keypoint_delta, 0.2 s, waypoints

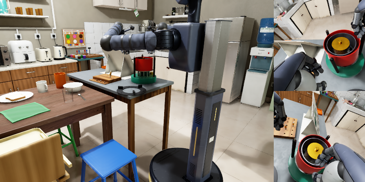R 113 171 1530, -17 97 -15, -37 8 92, 21, tips 15 28 124, 21 65 125, 4 65 125, -12 65 122, -28 67 109. L -76 173 1500, 20 97 -11, -9 -10 -99, 21, tips 15 -29 124, 21 -64 125, 4 -65 125, -12 -65 122, -28 -67 109. Base. Camera 1248, 0 32 95, 100 0 0

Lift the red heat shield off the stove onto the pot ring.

R536507544479495500491497494t500500500i500500500m500499500r500499500l500500500 L512506547517496495511498504t500500500i500500500m500500500r500500500l500501500 B500500500
